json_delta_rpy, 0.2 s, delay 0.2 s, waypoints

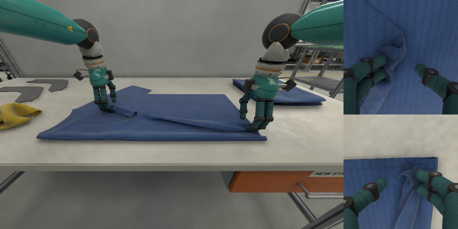R 522 -246 834, 0 -1 -100, -100 -1 0, 43, tips 0 -31 146, 12 30 147, -12 30 146. L 643 246 835, 13 0 -99, 99 0 13, 43, tips 0 31 146, 12 -29 147, -12 -29 147. Base. Head 0 32. Camera 198 0 1061, 85 0 -53, 0 -100 0

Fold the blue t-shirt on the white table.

{"right": {"position": {"x": 0.6, "y": 0.3, "z": 0.0}, "rotation": {"roll": -0.4, "pitch": 0.3, "yaw": 0.0}, "grip": 0.36, "thumb": {"thumb_x": 0.0, "thumb_y": -1.0, "thumb_z": 0.0}, "index": {"index_x": 0.0, "index_y": 1.4, "index_z": 0.0}, "middle": {"middle_x": 0.0, "middle_y": 1.0, "middle_z": 0.0}}, "left": {"position": {"x": 1.1, "y": -0.3, "z": -0.3}, "rotation": {"roll": 0.1, "pitch": 0.5, "yaw": 0.1}, "grip": 0.36, "thumb": {"thumb_x": 0.0, "thumb_y": 1.3, "thumb_z": 0.0}, "index": {"index_x": 0.0, "index_y": -1.4, "index_z": -0.1}, "middle": {"middle_x": 0.0, "middle_y": -1.4, "middle_z": -0.1}}, "base": {"forward": -0.5, "left": -0.6, "turn_left": 0.0}}
